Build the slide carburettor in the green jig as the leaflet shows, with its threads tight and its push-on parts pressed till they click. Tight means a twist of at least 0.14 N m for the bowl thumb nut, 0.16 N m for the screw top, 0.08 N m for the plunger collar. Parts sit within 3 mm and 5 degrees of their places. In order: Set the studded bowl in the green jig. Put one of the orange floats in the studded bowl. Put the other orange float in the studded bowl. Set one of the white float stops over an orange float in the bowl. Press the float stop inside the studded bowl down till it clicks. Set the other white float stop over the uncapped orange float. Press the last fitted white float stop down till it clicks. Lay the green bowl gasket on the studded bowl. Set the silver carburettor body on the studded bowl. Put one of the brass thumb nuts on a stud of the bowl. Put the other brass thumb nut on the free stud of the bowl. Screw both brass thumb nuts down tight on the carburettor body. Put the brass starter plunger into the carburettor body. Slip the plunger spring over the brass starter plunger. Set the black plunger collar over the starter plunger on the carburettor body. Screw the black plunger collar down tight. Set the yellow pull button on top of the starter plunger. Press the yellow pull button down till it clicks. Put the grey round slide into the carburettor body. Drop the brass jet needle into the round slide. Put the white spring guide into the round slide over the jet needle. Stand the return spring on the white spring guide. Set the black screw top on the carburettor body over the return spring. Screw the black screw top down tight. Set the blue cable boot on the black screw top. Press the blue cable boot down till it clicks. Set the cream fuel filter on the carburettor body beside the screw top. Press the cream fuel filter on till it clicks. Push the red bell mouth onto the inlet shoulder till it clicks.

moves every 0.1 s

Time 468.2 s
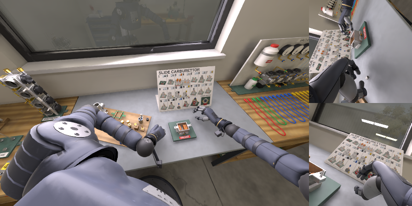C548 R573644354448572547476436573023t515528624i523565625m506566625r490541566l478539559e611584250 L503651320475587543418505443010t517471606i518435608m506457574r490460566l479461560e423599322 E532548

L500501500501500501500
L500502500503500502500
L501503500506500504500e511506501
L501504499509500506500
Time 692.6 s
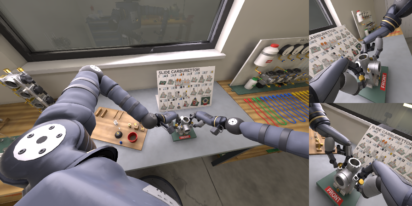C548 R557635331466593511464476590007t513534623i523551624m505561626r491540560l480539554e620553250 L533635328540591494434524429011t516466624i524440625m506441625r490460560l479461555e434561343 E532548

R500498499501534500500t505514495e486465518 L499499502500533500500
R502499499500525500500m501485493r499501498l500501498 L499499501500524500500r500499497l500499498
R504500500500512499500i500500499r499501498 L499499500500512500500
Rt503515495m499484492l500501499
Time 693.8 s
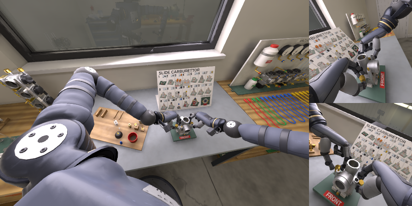C548 R557635331465593511464476590014t514531623i523554623m507566626r490540557l478540552e619550251 L533635328540591494435524428019t516469624i524435626m507437626r490460557l478460552e430562342 E532548

R504501503500459499500t501494501i501513502m500502500r500501505 L500501497500460500500t499504500i499497499m500495499r500499505l501500503
R504501503500457500500t501498501i500512502m500500499l501499505 L500500497500457500500i500499500m500497500r500500505l501501503
R502501503500458501500i500505501m500498499r500500503 L501500497500458500500l500500502e555539498
R499499503500460501500t500501500r500500502 L502500497500459500500i500501500m500501500r500500502l500500502
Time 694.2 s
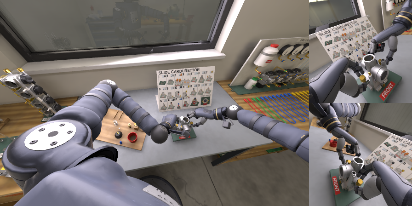C548 R558635332466593489418476553024t515528624i524566625m507567625r490541562l479539557e614564255 L533635328537591518488524404025t515472624i524433626m507432625r490460562l478460556e446578341 E532548

R498499501500470500500i500499500r500500502l500500502 L501500497501469500500r500500502l500500502
R498499499500485500500 L500500497501484501500t500501501r500500502
Rr500500502 Lr500500502l500500502
Rr500500502l500500501 Lr500500502
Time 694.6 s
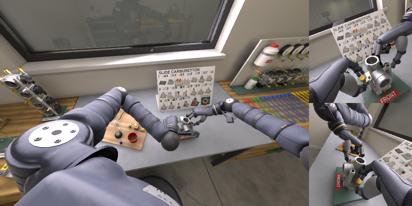C548 R558635332468593483410475535022t515528624i523564625m507566625r490541564l479539558e606567263 L533635327532591526508524403025t515473624i524434625m507433625r490460564l478461558e457586338 E532548

Ri501502501
Ll501500501
R499501499500499500500t500503500i501498500m500496500 Lt500495499i500503500m500504500r500500501
R499501499500495500500t500504500i500495500m500495500 L500500500500496499500t500494499i500504500m500505500
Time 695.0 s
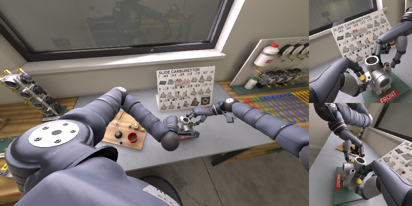C548 R558635332468593483409475534020t515529624i524563625m507564625r490541566l479539559e606567263 L533635327532591526509524403021t515471624i524435625m507435625r490460566l479460559e457586338 E532548

R498501499500492499500i500495500 L500500499500492499500t500494500i500504500e511505497
R499500500500490499500t500504500i500495500m500495500 L501500498500490500500i500504500m500505500
R500500500499490500500t500499500i500495500m500495500 L505500496498491500500t500497500i500499500m500505500e533477507
R499500500499492500500i500495500m499500500 L502500498499492500500t500499500i500501500m500501500e547446515
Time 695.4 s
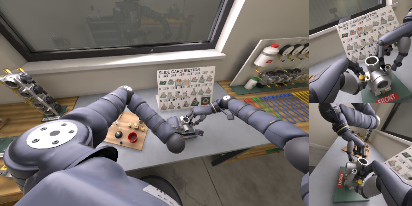C548 R558635331471593478405476521014t515529625i524557626m507560626r490541566l479539559e601569267 L534635326529591529522523405015t515467624i524436626m507438626r490460566l479460559e466585339 E532548

R500500500500497500500i500495500 L499499502501497501500t501490497i499506498m499505497r500500498l500500499e532454511
R501501499500506500500i500494500m500502500 L499499502501505501500t502481493i498511497m499510495r500500497l500500497e506477506
R501500498500519500500t500507499i499496499m500496499 L498500502500518500500t502479492i498510497
R501499498500529499500t501517495i498492496m500491496r500500498l500501498 L497499503500528500500t501483494m500508497r500500497e459486510
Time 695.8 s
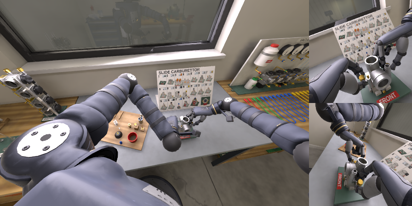C548 R557635331468593482410476536012t515531624i524554626m506560626r490541566l479539559e604568265 L533636327533591525507524403011t517465624i523438625m506440625r490460563l479460557e470570343 E532548

R501499498500534500500t502525491i497490494m499487494r500500497l501500497 L498499502500534500500t501482493i499510497r500500497l501500498e440493507
R501499497501536500500t503524491i497490495m499486494l501501497 L498499502500536500500t500479492i499512496m500508497l501499498
R501498497501536500500t504523491m499485493r500500497l501501497 L498499502500536500500t500476490i498513495m500509496r500500497l501499498e443479501
R501499498500536500500i499496499m499482492r500500497 L499499501500536500500l500500498e445482496
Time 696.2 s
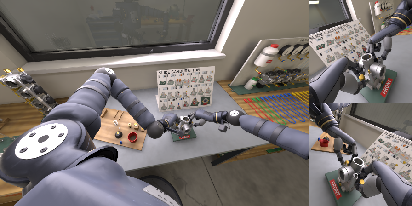C548 R557635331464593500439476575002t516538622i522548622m506562626r490541562l479540555e618562251 L533635328540591506459524412010t518465624i524438625m506441625r491460560l479460554e447565345 E532548

R501499500500536500500t501518493i499494498m499481491l500500498 L499500502500536500500t499477491r499500497l500500498e447488491
R501499500501535500500t500516494r499500497l500500498 L499500502500536500500t498478491l500500498
R503499499501534500500 L499500502499534499500
R506500498500530500500t502519492i499493497m501485493r500501497l500501498e488471514 L500499501499529499500t496478491i498515495r500499498l500499498
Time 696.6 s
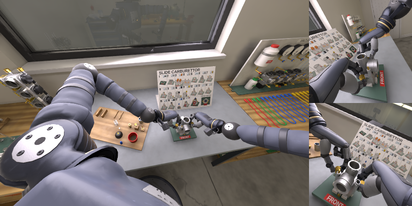C548 R556635331467593517481476595001t516538623i522547623m504559626r490541559l479540553e618546253 L533636328539591486423524441010t520464624i524437625m506442624r490460558l479460552e430558342 E532548

R507501499500518499500 L500499499500517500500
L501499498500507500500
Rr499501499l500501499 Lt494478490m500507497r500498499
L500499498
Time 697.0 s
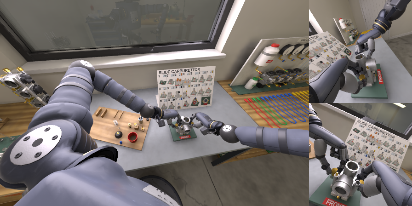C548 R556634330469593520490476597001t517538623i523547623m506560627r490542557l478541551e616543254 L533635328537591483417524450010t519464624i524438625m506441624r490458556l478459551e429555341 E532548

hold
Rt501513495i499496498m500489495 L501499498500499500500t496486495i498509497m500505499
R505502500500499499500t500503499i500499500m500497499 L501499498500498500500t499497499i499502499m500502499r500501500
R505502500500495499500t500499500i500501500m500501500e504507496 L501499498500494500500t500501500i500499500m500499500
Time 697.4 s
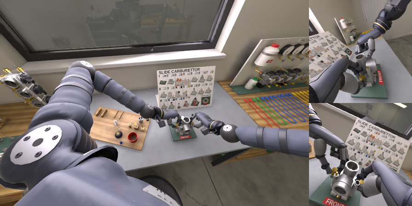C548 R557634331469593519488476596002t518538623i523548624m506561627r490542557l478542551e616543254 L533635328538591484419524447012t519465624i524436625m506440624r490458556l478459551e429556342 E532548

R504501501500488499500t499497500i500502500m499502500e508513491 L500500497500487500500t500502500i500498500m500498500
R504501501501480499500t498496500i500503500m499504500 L501500497500479500500t500503500i500497500m500497500
R503502502501469499500t497494500i500507500m500505500r501499501l500499501 L501500497500470500500t500506500i500496500m500496500r500500501l500500501e513529500
R504502503501462499500t495489501i502513501m500505499r501498503 L501500497500462500500t498506500m500494501r500502503l500501503
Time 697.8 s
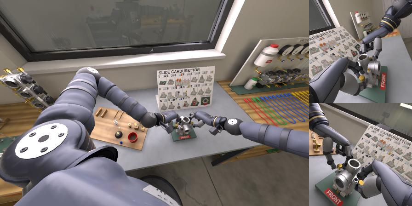C548 R557635331465593508455476586011t518533623i524553624m505565627r490542557l478541552e620551251 L533635328541591498442524422020t519470624i525432626m506436624r490459556l478459551e431563342 E532548

R504501503500458500500t495488501i501513501m501502498r500498506l501497504 L501501497500458500500t497504500i499500500m500496501r500501506
R503501503500457500500t498494501i500511501m501500499l501499505 L501501497500458500500r500501504l501502505e553540499
R500500503500459500500t500500501i499505501 L501500497500459500500t498501500r500500503l500501504
R499499502500464500500r500500502l500500502 L501500497500463501500r500499504e551534491
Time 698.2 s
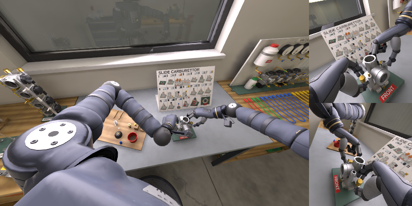C548 R558635332466593489418476551026t515525624i524566625m506566626r490540563l479540556e612564258 L533635327537591519489524404024t516472624i524433626m506433625r490460561l479461556e450580341 E532548

R498499500499478500500t500503500r500500502l500500502 L500500497500478501500r500500504l500500503
Rr500500502
R499500498500499500500r500500502l500500502 L500500500501498500500r500500502
hold
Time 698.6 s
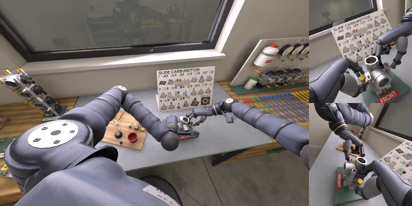C548 R558635332468593483409476535022t515528624i523564625m506566626r490540565l478539559e606566264 L533635327532591526509524403025t516473624i524433626m506433625r490460566l478461559e458585339 E532548

Ri501502501 L501500500500500500500
R499499500500499500500t500505500i501497501m500494500 L500500500500499500500t499496500i500506500m500504500
R499499500500495500500i500496500 L500499500500495500500
R499500500500491500500i500494500m500494500 L500500499500491500500i500506500m500505500
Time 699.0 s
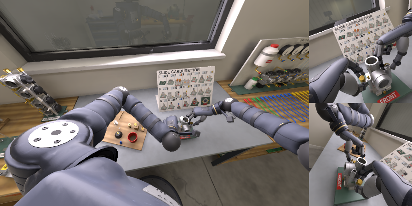C548 R558635331469593482408476532017t515531624i524562626m507562626r490540566l478539559e605566264 L533635327531591527512524404018t515470624i524437626m506436625r490460566l478461559e459586339 E532548

R499501501500489500500t500499500i500493500m500499500 L503501496499490500500t500497500i500506499m500505500e522497500
R500501501500489500500 L503501497499490500500t500497500i500501499m501505500e542463510
Ri500493499m500500499 L500499501500494500500t500497500i500501499m501500500e538453512
R501500499500501499500t500506499i499497499m500497499 L499499502501500501500t500497500
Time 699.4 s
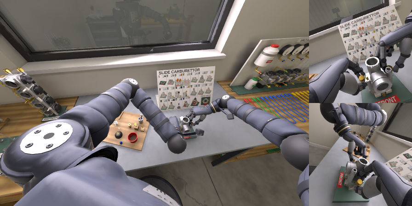C548 R557635332471593478405475520014t515529625i525556626m506561625r490540566l478539559e599568269 L533635327528591530524524406015t515468624i524438625m507439626r490460566l478461559e472576341 E532548

R501500498500514499500t501516496i498493497m499493497r500501498l501500499 L498499501500513501500t501493498i499504499m500504498
R501500498500526500500t502524492i497489495m499489495r500500497l501500497 L497500502500526500500t501485495i498509498m499509497r500500497l501500498
R501499498500533500500t503526490i497487494m499487494r500500497 L498500502500533500500t501480492i498512496m499511495e453484509
R501499498500535500500i497488495m499486494r500500497 L499499502500535500500t501478492i498513496m499510496l501500497e438491505
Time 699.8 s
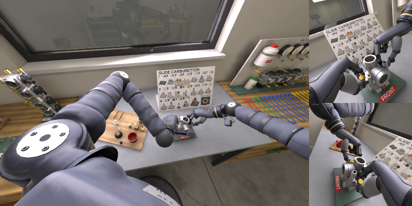C548 R557635331466593489419477553009t512533624i524554625m506561626r490540563l479539556e611564259 L533636328536591518488524404010t518466624i524440625m506441624r491460563l479461557e461569345 E532548

R500499498500535501500t506524491r500500497l501501498 L498499502500536500500t500477490m500511495r500500497
R499499499501535500500t509524491m500484493l501501498 L498499502500536499500t498477491i498512496m500510496l500500498e445479498
R499499499501536500500t511523491i498491496m500483492r500500497l500501498 L499499501500536499500i498513495m500509496r499500497l500500498e447482494
R499499499501536501500 L500499501500536500500t496478491r499500497l500499498e453484492
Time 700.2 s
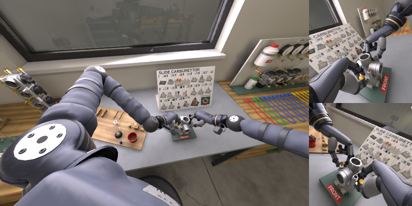C548 R557635331465593505450476583007t510534623i523551624m507562627r490540560l479540554e620555250 L533635328541591501448524418010t519465624i524439626m506442624r490460561l479461555e438562344 E532548

R500499499501535501500t511523491i498494497m498482490r500501497l500500498 L499499502500535500500e463487491
R502499500500532500500t503518493i498493497m499481490l500501498 L499499502500533500500r500499497l500499498
R504500500500522499500 L499499500499523499500
L500498499t493479491m500508498r500499498l500499498
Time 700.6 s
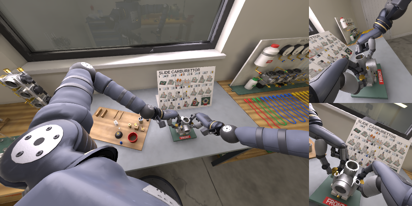C548 R557635330469593520490476597002t517538623i522548623m510561626r490541557l478541552e616544254 L533636328538591483418524449009t521465624i525439625m506443623r490459558l478459552e429557341 E532548

Rm496481490r500501499l500501499
L500498498500501500500
R504501501501502499500 Lt492479491m500506498r500499499l500499499
Rr499501499
hold
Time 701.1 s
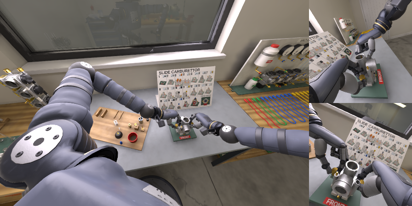C548 R556635330469593520490476597002t516538623i522548623m507561627r490542556l478542551e616544255 L533636328537591483417524449009t519464624i525439626m505443624r490458556l478458551e428557341 E532548

Rt503515495i499495498m498483492 L501499498t494482493i497513496m500506498r500499499
R505501501500500499500t501506498i500498499m499493497 L501499498500499500500t497493497i499505498m500503499r500499500
R505501501500497499500t500499500i500501500m500501500r501499500 L501499498500496500500t500501500i500499500m500499500r500501500
R505501502501491499500t500498500i500502500m500502500 L501500497500490500500t500502500i500498500m500498500r500501501
R504501502501484499500t499496500i500503500m500503500 L501500496500483500500t500503500i500497500m500497500
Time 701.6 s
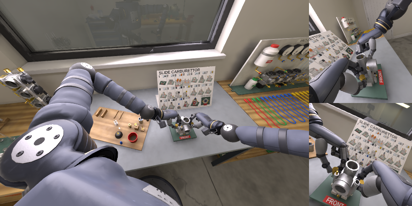C548 R557635330468593517483476596004t517538623i522549623m507563627r490542556l478542551e617545253 L533635328538591486421524443012t519466624i525436626m505441624r490458556l478458551e429558341 E532548

R504501503501474499500t499495500i500504500m500504499 L502500496500473500500t500504500i500497499m500496500e507526500
R503501504501464499500t497490501i501513501m500504499r500500503l501498502 L501500497500464500500t499506500i499496499m501494500r500500503l500500502e521534501
R505501504501459499500t496489501i501516502m499502499r500499503l500499502 L500501497500459500500t498505501i499498500m501493501r500501503l501502505
R504501503500458500500t497490501i501514501r500499507l500499504 L501500497500458500500t497503501m501496501r500503504l501504505e550538501
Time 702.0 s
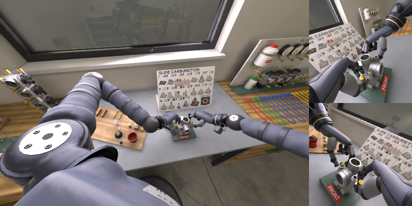C548 R557635331465594502442476578021t516529624i523561624m507567626r491541558l478541553e619559250 L533635328541591504456524414023t518472624i525432625m506435624r490459559l478458553e436570342 E532548

R501501503500458501500t499498501i500505501l500499503 L501500497500458500500i499501500r500501506l500501504
R499500503500460501500t500502501m500499500l501497504 L501500497501460500500l500500503e557538491
R498499501500472500500r499500502l501498503 L500500497501471501500t499500500l500499503
R498499499i501499501r499500502l500499504 Lr500500502
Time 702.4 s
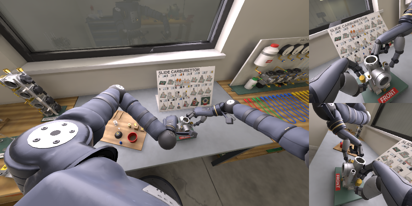C548 R558635332468593484410476537024t515527625i523565625m507566626r490540564l479538557e607567262 L533635327533591525506524403025t515473625i524433625m506433625r490460564l478460558e456585339 E532548

R499499498500497500500l500500502
Rr500500502 Lr500500501l501501501
R498500499 L500500499500500500500
Ri501502500
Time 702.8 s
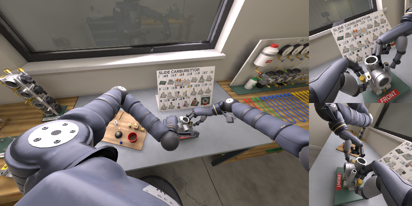C548 R558635332468593483409475535022t515528625i524564626m507566626r490540566l479538559e606568263 L533635327532591526508524403025t515473625i524433625m506433625r490460566l479461559e458585339 E532548

Ri501503500l500501501
R499500499500499500500t500506500i500495500m500494500 L500500500500499500500t500494500i500505500m500505500
R499501500500496500500i500496500 L500500500500495500500
R499501501500493499500t500507499i500495500m500494499 L501500500500492500500i500505500m500505500
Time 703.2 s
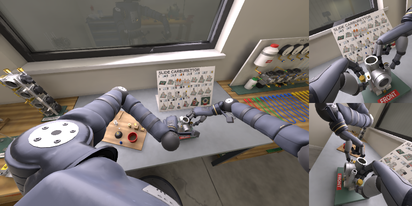C548 R557635331468593482409475532015t515531625i524561626m507562626r490540566l478539560e605568264 L533635327531591527511524404018t515469625i524437625m506437625r490460566l479461560e459586339 E532548

R500501502500491499500t500501499i500494500m500498499 L501500500500491500500t500499500i500505500m500505500
R500501502500490500500 L504501497499492499500i500501500m500505500e520495501
R499501502500491500500i500494500 L506502493498493499500m500505500e543460512
R500501501500493500500t500507498i499497499m499497499l501500499 L501501499500493500500t501493498i499505498m500503498e553434515
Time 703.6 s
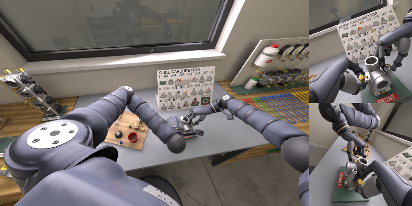C548 R558635332472593478405476520013t516530625i524556626m507560625r490540566l478539560e600569268 L534636326529591529523523405016t515468625i524437626m506437627r490460566l479461560e469581340 E532548

R501501500500498500500t500518495i498494497m499494498r500500497l501500498 L498499503501497501500t502483495i498511497m500510496r500499498l500500498e533451508
R501501499500506500500t501527490i497490495m499490496l501500497 L498499502501505501500t503475490i498514495m499513493r500500497e506476505
R500501499500519499500t501526490i498489495m500488494r500500497 L497499502500518501500t502477491i498511496m499510495l501500497e479489507
R499500499500529500500i498491496m500486493r500500497l500500497 L497499503499528500500m499510495r500500497e455493510
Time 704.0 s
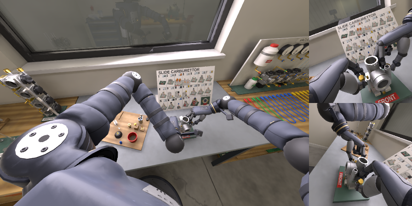C548 R557636332470593481407476529007t516535624i523553624m506561626r490540563l479539557e603569266 L533636327530591528514524404011t516466624i524440625m506440625r490460563l479461557e473567343 E532548

R500500498500534500500t502523491i498492497m499485493r500500497 L497499503499534500500t501477491i498512496m500511496r500500497l501500497e441496507
R500500498500535500500i498493497r500500497l500500498 L498500502500536500500t500476490m500511495e433496504
R500500499500536500500t505523491i498494498m498483492r500500497l501501498 L499499502500536499500t498476490i498512496m500510496r500500497l500500498e434493499
R500500500500536500500 L499499503500536499500t496475490i497513495m500508497l500500498e440487495
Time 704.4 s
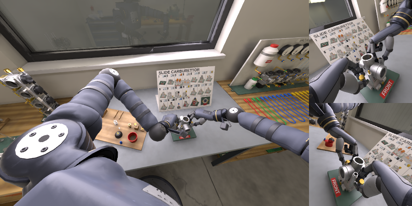C548 R557636331465593497432477570006t512536623i523550623m506563626r490540560l479540555e617563252 L533636328540591509467524409009t521465624i524440626m505443624r491460560l479461555e448565345 E532548

R500500500501536501500t507522491i499497499m499482491r500501497l500501498 L499499503500536500500t494476490m500507498r499499497l500500498e446486492
R501500500501536500500t504522491m499481491l500500498 L499500502500536500500
R502499500501535500500t501518493i499494497m499483492l500500498e489457516 L499500502500535499500t492477490i498515495l500499499e466486492
R504499500500530500500t501519492m499487494r500501499l500501498e488471515 L499499501500530499500
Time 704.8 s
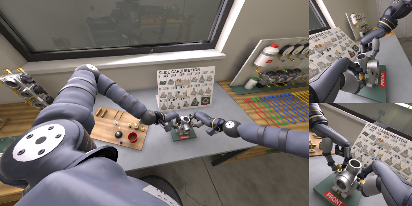C548 R556636331466593513469476592000t517540622i522550624m507560625r490541557l479541552e618548253 L533636328540591492431524432007t522464624i523439626m505443624r490459558l479461553e430559342 E532548

R506500500500518499500 L500498499499518499500t490478490m501506498r500499499l500499499
L501498497499507500500
Rt503521491m498485493r499501499
Lt490479490i496517493m501505498r500499499l500499499
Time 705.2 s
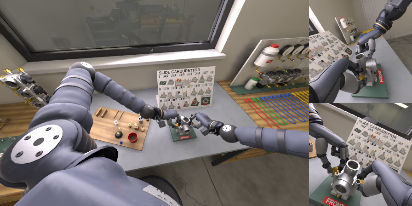C548 R556636331469593519487476596001t517538623i522548623m507561626r490541557l478542551e617545254 L533636329537591484418524448007t521463624i525438626m505444624r490459557l478459552e428557341 E532548

L501499497
Rt501514495i499496499m499490496r500501500 L501499497500500500500t493486495i498511496m500503499
R505501502500500499500t500503499i500499500m500498499r501500500 L501499497500498500500t498497499i500503499m500501500l500501500
R505500502500496499500t500499500i500501500m500501500 L501499496499494500500t500501500i500499500m500499500r500501501l500501501
